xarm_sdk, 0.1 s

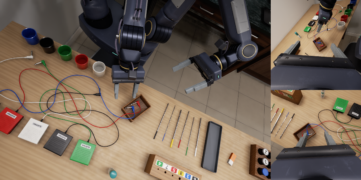R 426 254 148, 43 33 -84, 62 -78 0, 60. L 282 396 242, 69 -50 -51, -71 -58 -40, 110. Camera 637 276 704, -41 0 -91, -51 83 23
right.set_servo_cartesian([426.3, 253.9, 147.8, 179.9, -32.8, 38.3])
right.set_gripper_position(462)
left.set_servo_cartesian([281.6, 396.4, 241.8, -142.2, -49.4, -81.6])
left.set_gripper_position(850)

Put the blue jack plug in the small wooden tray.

finish()
